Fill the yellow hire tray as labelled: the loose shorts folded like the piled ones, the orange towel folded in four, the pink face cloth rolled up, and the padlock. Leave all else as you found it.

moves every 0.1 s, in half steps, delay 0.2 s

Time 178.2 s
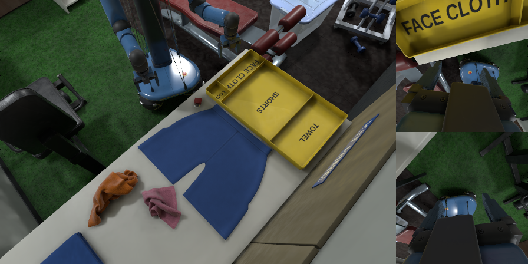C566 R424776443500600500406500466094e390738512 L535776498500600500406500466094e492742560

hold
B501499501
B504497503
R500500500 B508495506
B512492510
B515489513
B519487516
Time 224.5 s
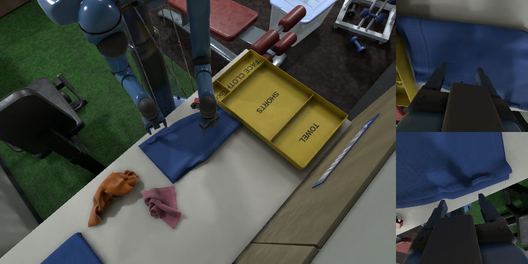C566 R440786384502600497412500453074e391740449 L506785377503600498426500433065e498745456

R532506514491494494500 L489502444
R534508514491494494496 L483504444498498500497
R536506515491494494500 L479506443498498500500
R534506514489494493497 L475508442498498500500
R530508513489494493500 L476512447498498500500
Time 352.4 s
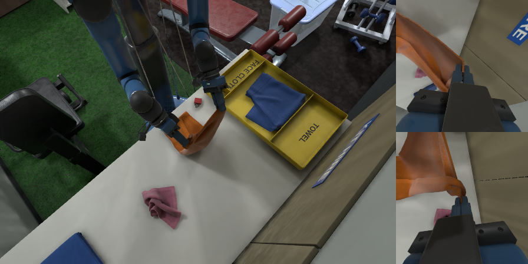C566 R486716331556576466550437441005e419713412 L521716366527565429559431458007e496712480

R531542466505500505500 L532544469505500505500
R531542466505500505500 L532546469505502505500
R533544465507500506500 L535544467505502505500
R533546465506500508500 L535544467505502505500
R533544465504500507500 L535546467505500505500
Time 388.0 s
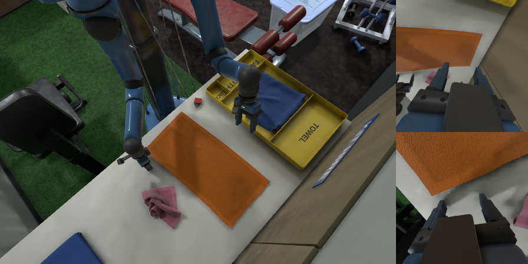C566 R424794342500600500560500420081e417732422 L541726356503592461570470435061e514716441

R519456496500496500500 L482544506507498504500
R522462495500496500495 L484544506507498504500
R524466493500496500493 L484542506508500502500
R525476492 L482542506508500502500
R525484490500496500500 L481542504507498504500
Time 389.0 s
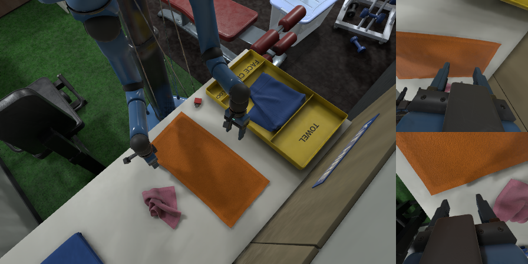C566 R437781338500600500565500424066e418733414 L532749358499596474572482433058e509720445

R542500481500496500496 L483542504508500502500
R545498476500494500500 L485542504508500502500
R545498474500496500497 L485540504507498504500
R548500472500496498500 L482540506505498503500
R550500471500494498500 L482542506506500501500
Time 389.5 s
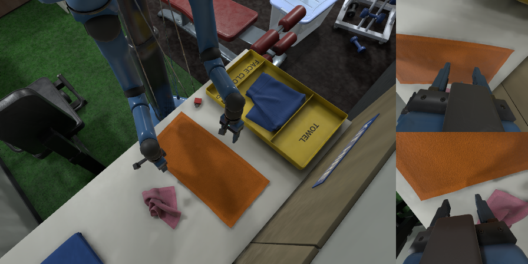C566 R449781332499600500569500428059e421732406 L528761360497598481573489433055e507720446

R553498468 L482542506508500502500
R557498467498496500496 L483540504507500504497
R560498465498494500500 L483540504507500504500
R560500463500494500500 L483542504506498501500
R561500461500496500500 L483542504506498501500
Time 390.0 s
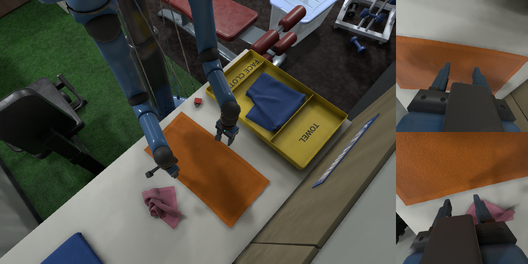C566 R463781324500600500572500431055e428730394 L523772361494599488574496433055e506720445

R558498463500496498500 L485538504507498504500
R536498478 L491522504
R512498493500498500497
hold
R500498502
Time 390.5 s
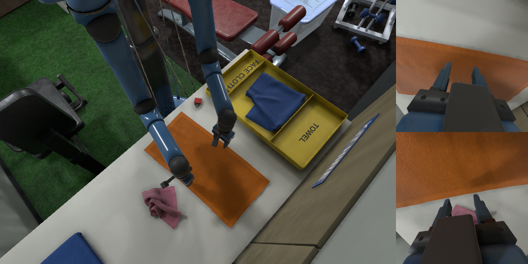C566 R476781315500600501574501433055e436726384 L519781362492599493575501434052e505720444

hold
L500500500
hold
hold
hold
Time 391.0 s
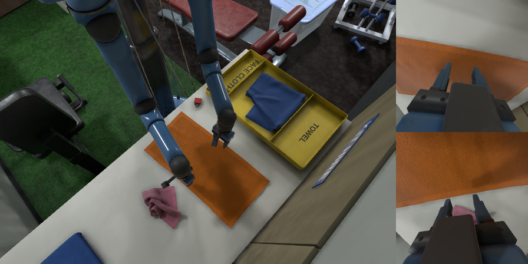C566 R477781316500600500575500434052e436726384 L519781362492599493575501434052e505720444

hold
hold
R503514503 L500514502500500498500
R507528506 L500528502503500497500
R506532508 L499532504503500497500
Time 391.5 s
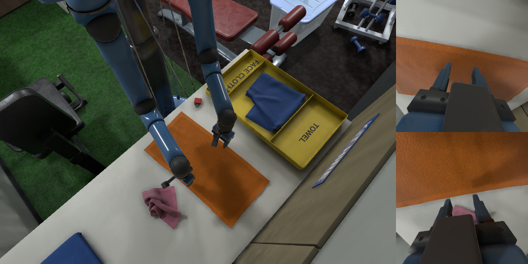C566 R477782316500600500575500434052e436726384 L519782362493599493575501434052e505720444

R507530506 L501528504503500497500
R505528505 L501528504503500497500
R503524505 L500524502503500497500
R503522505 L500522502503500497500
R503522503 L501520502503500497500
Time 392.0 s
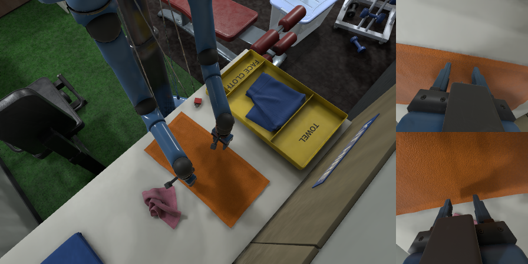C566 R478791317500600500575501433052e436726385 L519791363496600496575500434052e505719442

R502520500 L502518500
R500518500 L500518500
R500516500 L500516500
R500514500 L500514502
R500512500 L500514500
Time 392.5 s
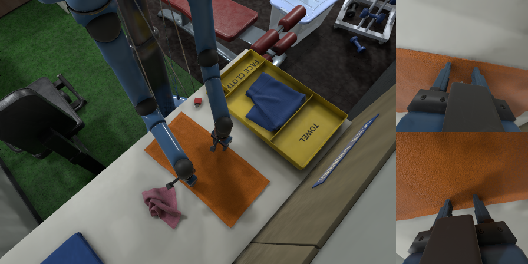C566 R479796318500600500575501434052e437726384 L519796363497600497575500434052e505717441

R500512502 L500512500
hold
R500512500500500500493 L500510500502500500493
hold
hold
